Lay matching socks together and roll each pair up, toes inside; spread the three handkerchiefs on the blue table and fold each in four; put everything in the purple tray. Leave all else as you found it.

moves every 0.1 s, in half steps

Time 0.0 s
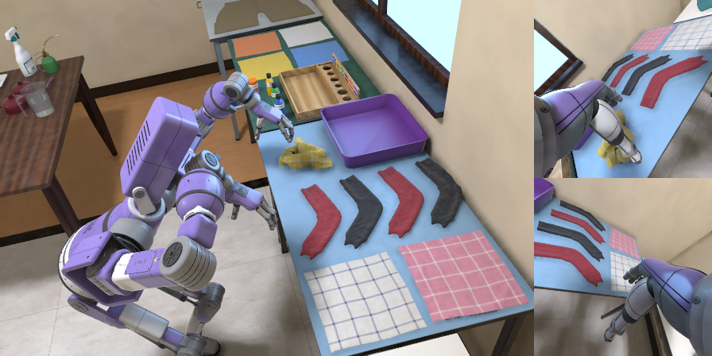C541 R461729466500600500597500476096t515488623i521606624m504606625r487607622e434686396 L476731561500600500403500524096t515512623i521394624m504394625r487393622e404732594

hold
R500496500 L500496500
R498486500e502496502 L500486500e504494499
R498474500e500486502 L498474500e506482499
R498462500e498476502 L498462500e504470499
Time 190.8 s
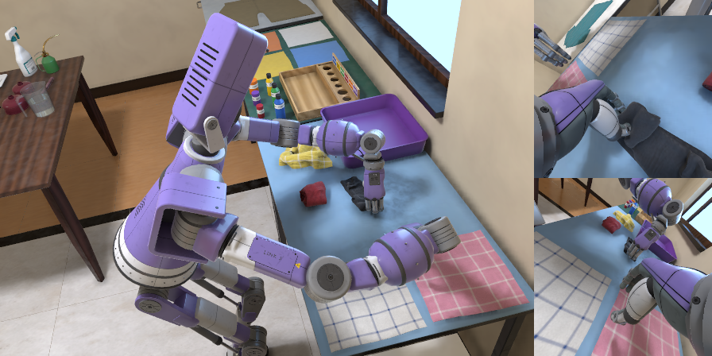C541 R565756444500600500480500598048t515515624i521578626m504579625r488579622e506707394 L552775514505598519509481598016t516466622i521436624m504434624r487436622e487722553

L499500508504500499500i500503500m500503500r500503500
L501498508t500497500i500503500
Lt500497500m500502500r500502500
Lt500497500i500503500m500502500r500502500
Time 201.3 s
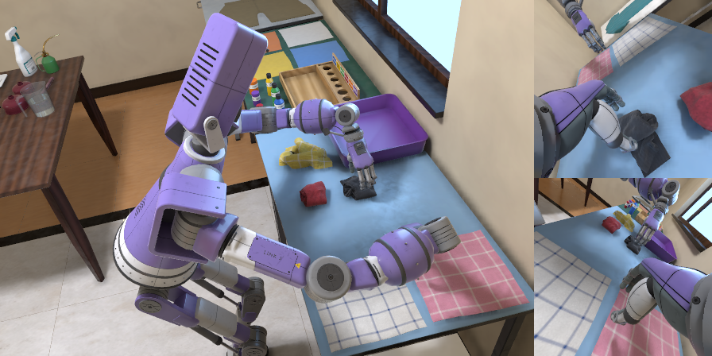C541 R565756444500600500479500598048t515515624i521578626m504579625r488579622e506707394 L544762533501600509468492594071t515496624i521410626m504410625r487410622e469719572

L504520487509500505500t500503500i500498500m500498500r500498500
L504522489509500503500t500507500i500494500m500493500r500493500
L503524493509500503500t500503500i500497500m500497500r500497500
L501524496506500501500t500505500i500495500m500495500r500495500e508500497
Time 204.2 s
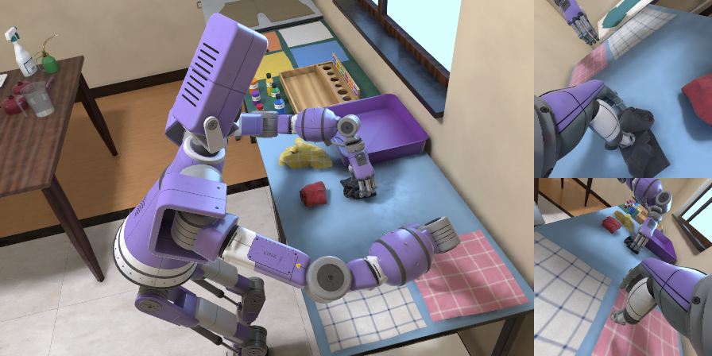C541 R565756444500600500480500598048t515515624i521578626m504579625r488579622e506707394 L545772532501600509468492594047t515485625i521423626m504423626r487423622e469721569

L500500500495500497500t500496500
L498498500495500497500i500504499r500507500
L498496502496500499500t500492499i500506499m500503499r500508500
L498498502496500499500t501488498i500508499m500505499
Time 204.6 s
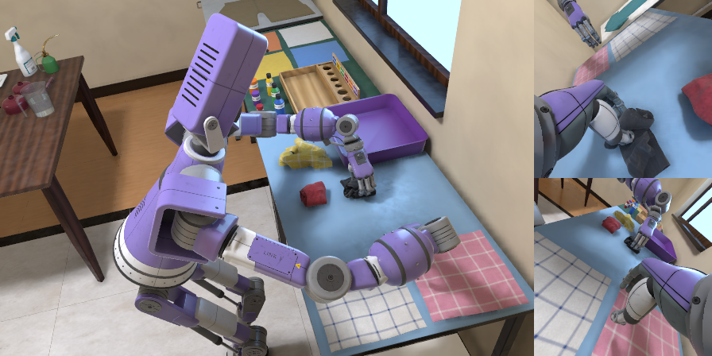C541 R565756444500600500480500598048t515515624i521578626m504579625r488579622e506707394 L545771532502600506468495595039t515481625i521428625m504426625r487429622e468722570

L500500502496500499500r500504499
L500500500494500499500t501492498i500506499m500505499r500504499
L500498502494500499500t500494499i499505499m500504500r500504500
L498498502496500499500m500504499r500504500
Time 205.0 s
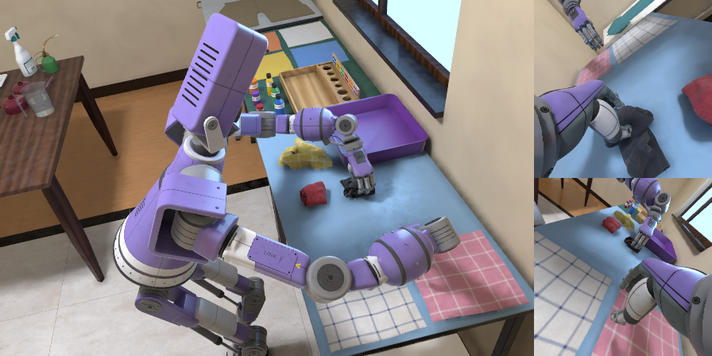C541 R565756444500600500480500598048t515515624i521578626m504579625r488579622e506707394 L545771532503600501468500595020t516469622i521436624m504432624r487435622e467722570

L498498502496500499500t500496500i500503500m500503500r500503500
L498500502495500497500t500496500i500503500m500503500r500503500
L500500502495500497500m500503500r500503500
L500498502496500499500t500496499i500504499m500503500r500503500
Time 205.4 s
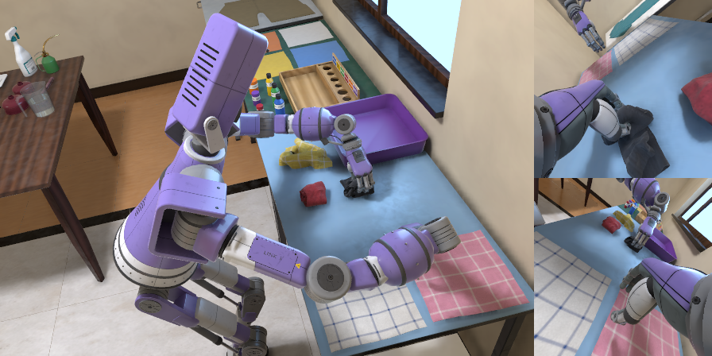C541 R565756444500600500480500598048t515515624i521578626m504579625r488579622e506707394 L545771532505600498468503595013t516466623i521438624m504436624r487438622e466722571

L500498502494500499500t500496499i500505499m500503500r500503500
Lm500503500r500503500
Lt500498500i500503500
Lt500499500i500502500r500502500
Lt500501500i500501500r500502500
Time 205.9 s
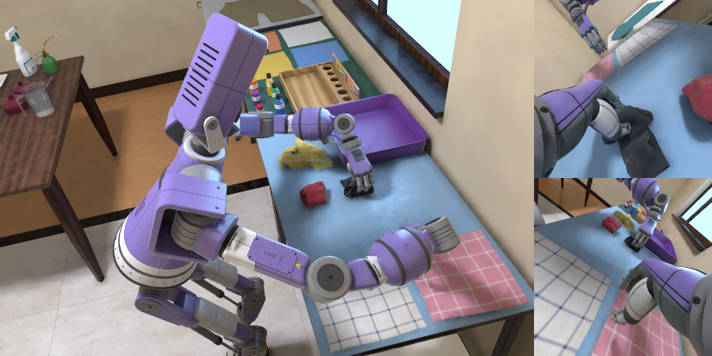C541 R565756444500600500480500598048t515515624i521578626m504579625r488579622e506707394 L545771532505600496468505595011t516465623i521440625m504439624r487442622e466723571

Lt500502500i500501500
Lt500502501m500500501
Lt500502501i500500501
hold
Lr500501500
Lm500501500r500502500
hold
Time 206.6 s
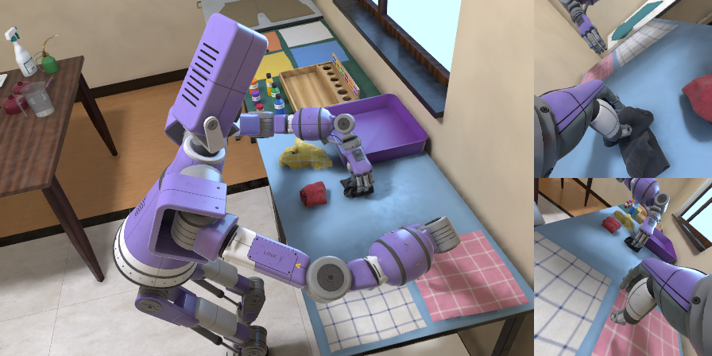C541 R565756444500600500480500598048t515515624i521578626m504579625r488579622e506707394 L545771532505600496468505595015t516469624i521440626m504439625r487444622e466722571

L498500500498500500500t500498500i500502499
L498496500t500497500i500503499m500501500
L498494502496500499500t500495499i500504499m500502499
L499490504491500497500t500491498i500505499m500503499
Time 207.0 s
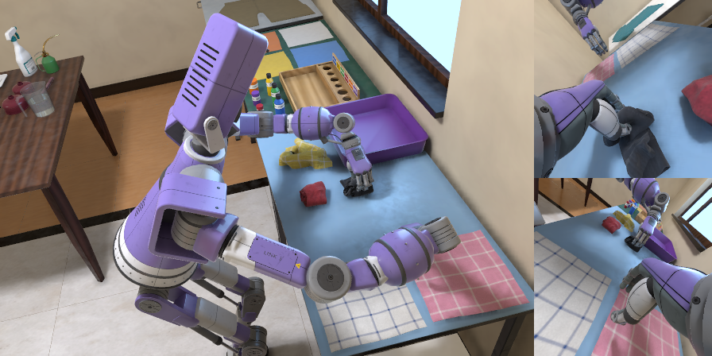C541 R565756444500600500480500598048t515515624i521578626m504579625r488579622e506707394 L544770532506600494468508594011t516467624i521442625m504440625r487445622e465722571

L497488509487500496500t500490497i500506498m500504499r500501500
L496486513483500495500
L493488518481500493500t501491498i499506498r500502500
L494490521478500492500
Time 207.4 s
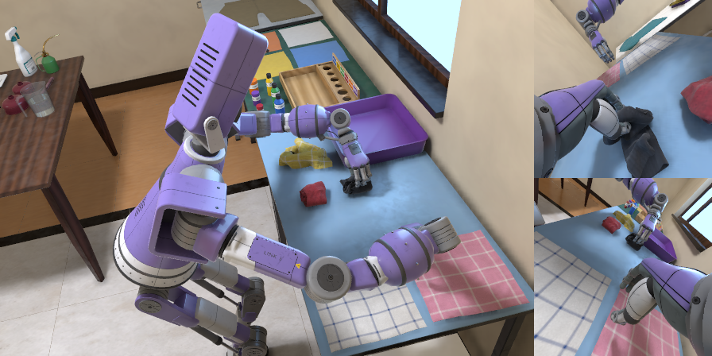C541 R565756444500600500480500598048t515515624i521578626m504579625r488579622e506707394 L543767535510598482468521593008t516464623i521442625m504442625r487446622e462723572

L492492524478500492500
L492496522479500494500i500508498m501504499r500501500
L494500521481500493500t500491497
L493504519483500495500r500501500
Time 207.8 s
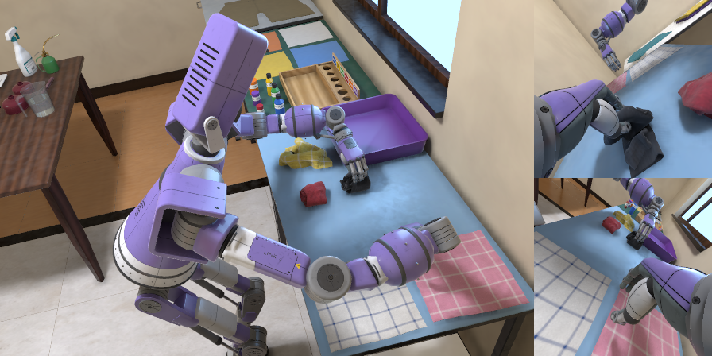C541 R565756444500600500480500598048t515515624i521578626m504579625r488579622e506707394 L542766539515593467470536588007t516464624i521442626m504442626r487447622e459724573

L493506519483500495500r500501500
L493508518485500497500m500504498
L495510517487500496500r500501500
L496510513491500497500
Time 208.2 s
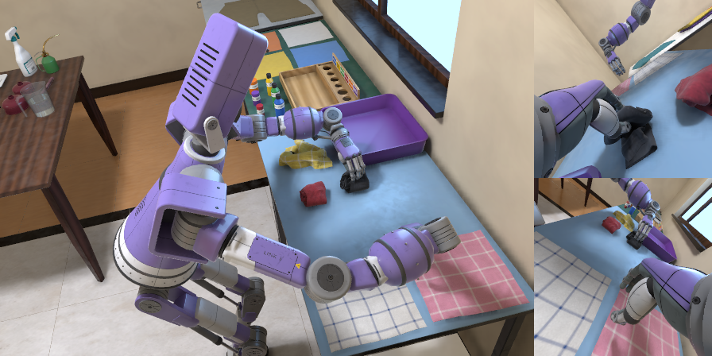C541 R565756444500600500480500598048t515515624i521578626m504579625r488579622e506707394 L541768542518589458471546584007t516464624i521442626m504442625r487448622e458726571

L497508509493500497500
hold
hold
Li499509497
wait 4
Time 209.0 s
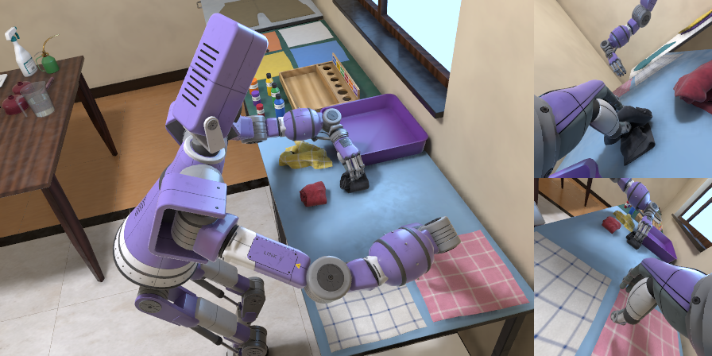C541 R565756444500600500480500598048t515515624i521578626m504579625r488579622e506707394 L541768543519588456472548583007t516464624i521442626m504442625r487448622e458727571

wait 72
L501500504
L499500508502500502500
L499502508
L499502508502500502500
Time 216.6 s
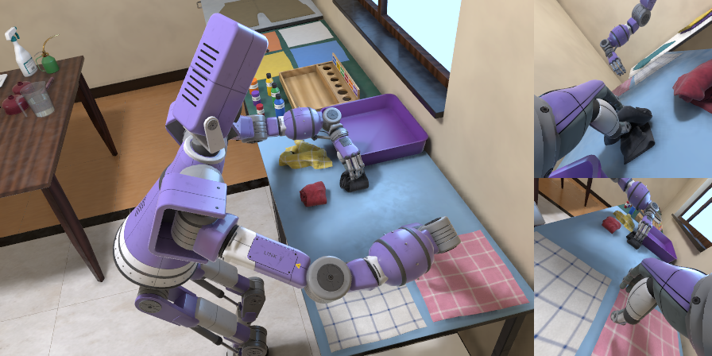C541 R565756444500600500480500598048t515515624i521578626m504579625r488579622e506707394 L541768544518589457471546584007t516464624i521442626m504442625r487448622e458727571

L499502508502500502500
L500500510
L499500506502500500500
hold
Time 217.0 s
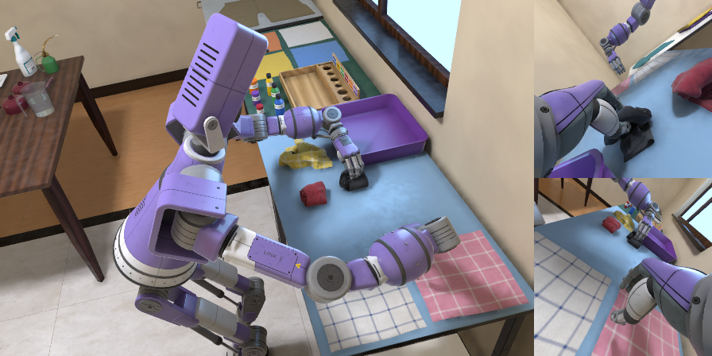C541 R565756444500600500480500598048t515515624i521578626m504579625r488579622e506707394 L541769546518589458471545584007t516464624i521442626m504442625r487448622e459726571

hold
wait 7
L500502500
L500506500498500500500
L500508500
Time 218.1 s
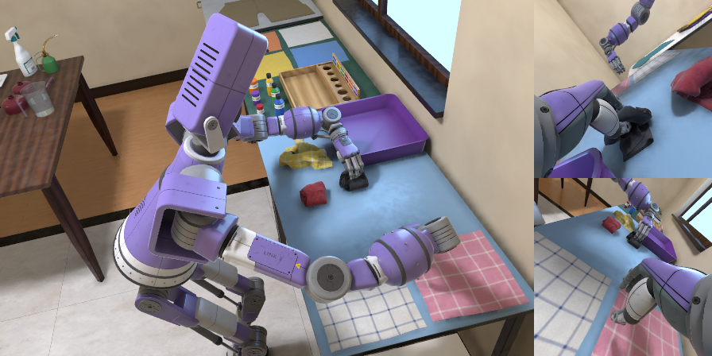C541 R565756444500600500480500598048t515515624i521578626m504579625r488579622e506707394 L540769546518589458471545584007t516464624i521442626m504442625r487448622e459726571

L500506500498500498500
L500506500498500498500
L498506502
L500504502
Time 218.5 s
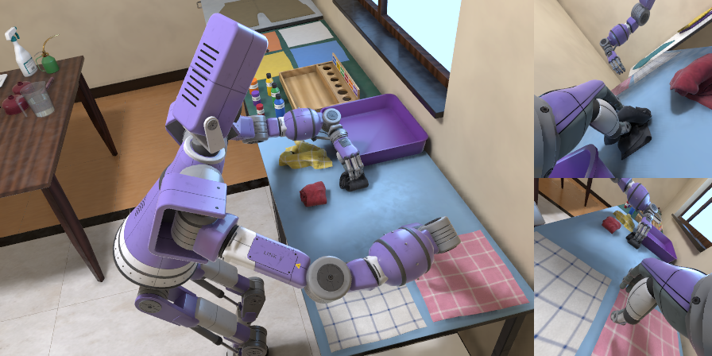C541 R565756444500600500480500598048t515515624i521578626m504579625r488579622e506707394 L540770546518588457471547584007t516464624i521442626m504442625r487448622e459727571

L500502500502500502500i500508497
L500500500507500503500t500493498i500506498m500503499r500499500
L500500500511500504500t500499500i500501499m500499500r500493500
L500500500513500504500t499503501i500497500m500497500
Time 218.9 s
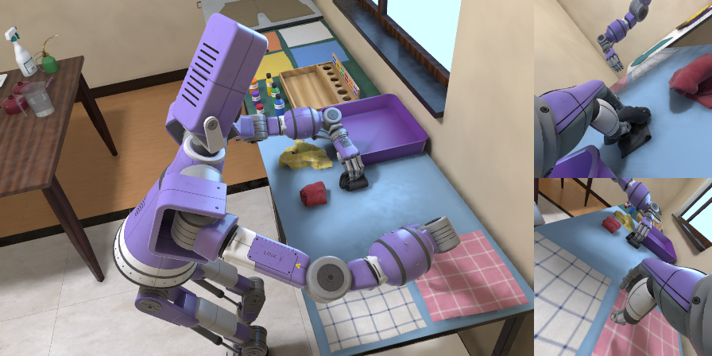C541 R565756444500600500480500598048t515515624i521578626m504579625r488579622e506707394 L540771546516591462470542586009t516465624i521441626m504441626r487445622e459726571

L500498500513500504500t499504501m500497500r500492500
L498498502513500504500t499507500i500494499m500494499r500492500
L498498502513500504500t500504500i500497500m500497500r500496500
L500498502513500504500t500507500i500494500m500494500r500493500
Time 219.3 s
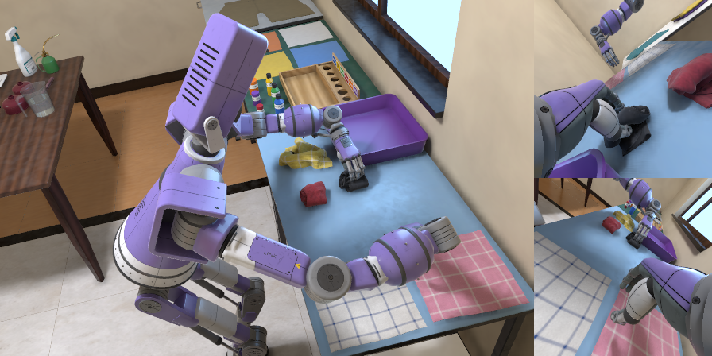C541 R565756444500600500480500598048t515515624i521578626m504579625r488579622e506707394 L540771547514595470469533589020t515471624i521436625m504436625r487437622e458724573

L500498502513500504500t500502500i500498500m500498500r500497500
L500500502513500504500t500504500i500496500m500496500r500494500
L498500502513500504500t500501500i500499500m500498500r500498500
L498498502513500506500t500504500i500496500m500496500r500496500
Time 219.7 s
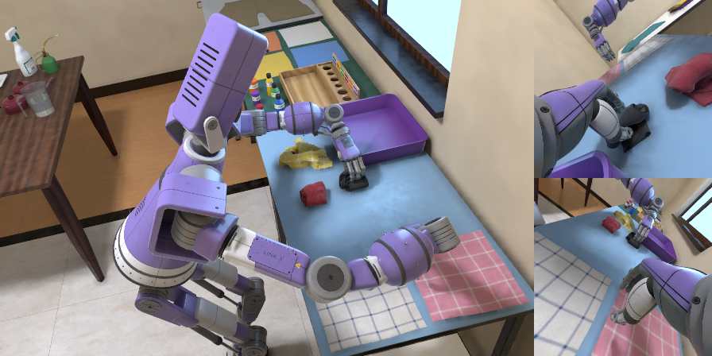C541 R565756444500600500479500598048t515515624i521578626m504579625r488579622e506707394 L540771548511597479468523592027t515474624i521432625m504432625r487432622e458723574

L498498502513500506500t500502500i500498500m500498500r500498500e504484509
L500498502513500504500t500504500i500496500m500496500r500496500
L500498502513500504500t500502500i500498500m500498500r500498500
L500498500513500504500t500504500i500497500m500496500r500497500
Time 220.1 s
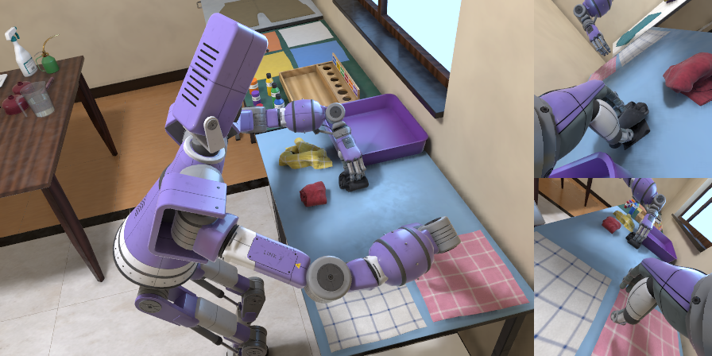C541 R565756444500600500479500598048t515515624i521578626m504579625r488579622e506707394 L540770548507599489468513594034t515478624i521428625m504429625r487428622e459720576

L500496502513500504500t500502500m500498500
L500494500509500505500t500504500i500497500m500497500r500497500
L500488498507500503500t500502500
L500478498504500501500t501503500i500497500m500497500r500497500
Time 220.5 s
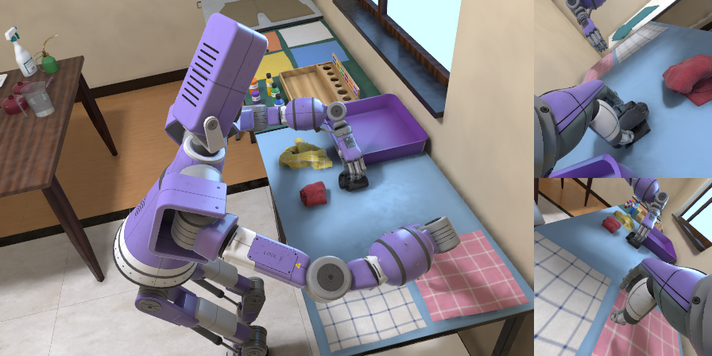C541 R565756444500600500479500598048t515515624i521578626m504579625r488579622e506707394 L540768548505600495467506594040t514481624i521425625m504425625r487425622e460718576

L500468498
L502470498t500503500i500498500m500498500r500498500
L502478498t500502500
L500490500502500502500m500499500
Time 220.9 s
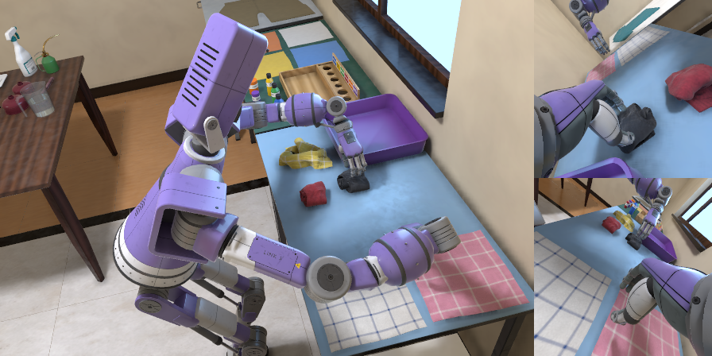C541 R565756444500600500479500598048t515515624i521578626m504579625r488579622e506707394 L540763548505600496467506594045t515483624i521423626m504423625r487423622e460717578

L500496500
L500500500500500500500
hold
hold
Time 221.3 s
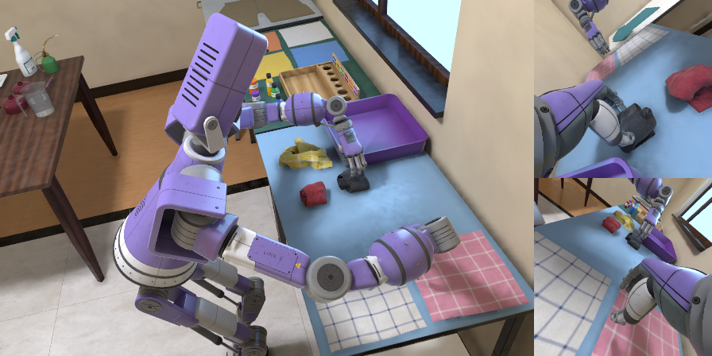C541 R565756444500600500480500598048t515515624i521578626m504579625r488579622e506707394 L540763548505600496467505594046t515484624i521423626m504423625r487423622e460716578

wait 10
R496496499m500499500 L497490496500496500500
R489492496t500502500i500498500m500498500r500498500 L493476493498492500500t500499500i500501500r500501500
R478486490t500505500i500497500m500499500 L488456488496484501500m500501500
R471484487t500502500m500498500r500498500 L482446481494476503500t500498500i500502500m500502500
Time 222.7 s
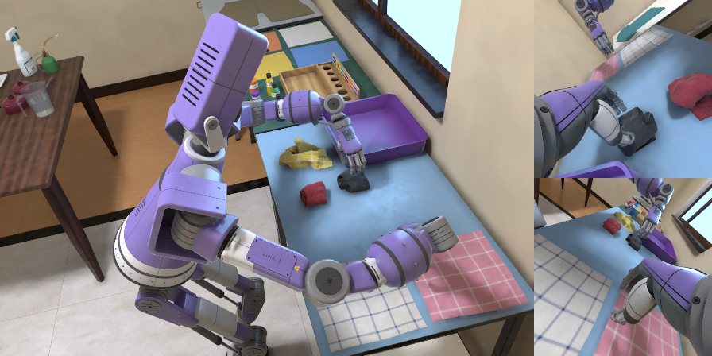C541 R563755443500600500480500598045t515517624i521577626m504577625r488577622e505707390 L538758547505600495462506592045t515483624i521424626m504423625r487423622e457715580

R473482486t500503500m500499500r500498500 L483448475494472503500t500495500i500503500
R476484490t500507499i500496499m500497500 L484460468496470503500t500498500i500501500m500502500r500501500
R480486491500502502500t500501500i500499500m500500501 L487474464498470502500t500496500i500502500
R482490493500504502500t500504500i500496500m500498500r500499500 L489486459500470502500t500501500r500502500
